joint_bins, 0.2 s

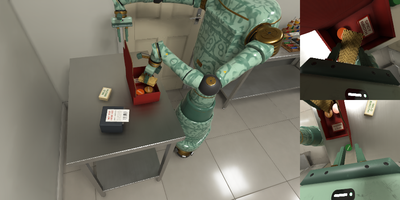R joints 88 34 -77 66 130 -106 -22, 575 -207 256, 2 31 -95, 100 -5 0, 30. L joints 67 17 -73 89 93 -104 56, 487 21 134, 15 -15 -98, -69 -72 0, 54. Torso joints 456. Base. Camera 750 699 809, -25 -59 -77, -95 32 7

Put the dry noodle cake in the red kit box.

128 128 128 128 128 128 128 69 134 101 119 106 120 125 187 125 128 128 128 128
